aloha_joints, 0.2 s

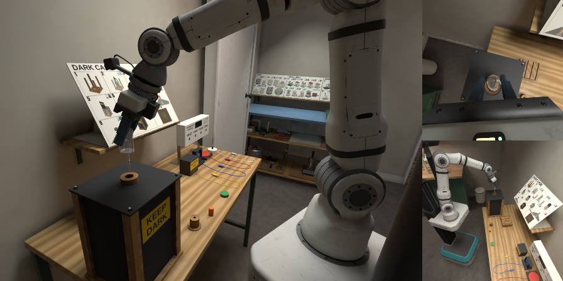R joints -45 6 109 0 39 -1, 434 372 408, 31 31 -90, 71 -70 1, 32. Torso joints 508. Base. Camera -82 526 586, 73 -60 -34, -62 -78 4
[-0.784, 0.105, 1.904, 0.000, 0.685, -0.013, 0.29, 0.508, 0.000, 0.000, 0.000]

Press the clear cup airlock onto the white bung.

[-0.783, 0.105, 1.907, 0.001, 0.683, -0.013, 0.18, 0.508, 0.000, 0.000, 0.000]
